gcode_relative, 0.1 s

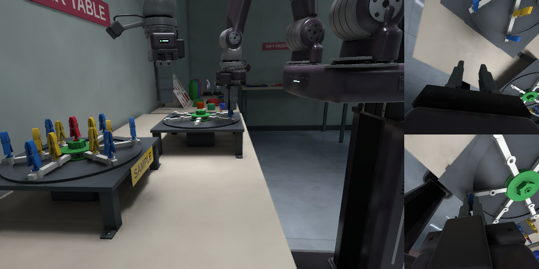R 320 -101 156, 0 0 -100, 86 -52 0, 11. L 472 234 234, -1 0 -100, 37 -93 0, 36. Base. Camera 347 750 291, 9 -96 -27, -100 -8 -3

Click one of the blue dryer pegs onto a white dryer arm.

T1 G91 G1 X-0.4 Y0.0 Z-1.8 A0.0 B0.0 C0.0 S0.0
T2 G91 G1 X-0.4 Y-0.1 Z0.3
